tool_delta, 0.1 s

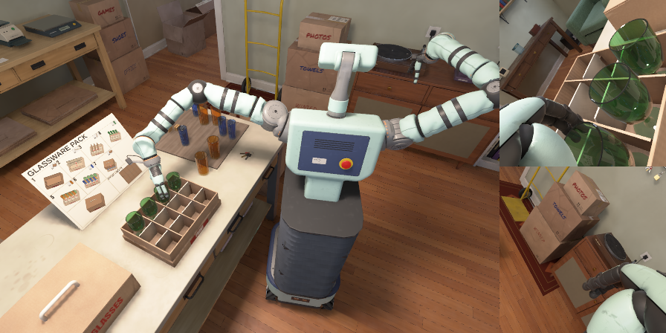R 709 614 1153, 0 100 0, 16 0 99, 81, tips 13 -10 103, 18 89 104, 3 90 105. L -365 871 724, 1 100 0, -54 1 84, 55, tips 13 -5 104, 19 -72 105, 3 -72 105. Base. Camera 1768, -1 71 70, 100 1 0

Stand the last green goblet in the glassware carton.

R500500500 L499500484500500500515t500510500i499489500m500489500 B500500500
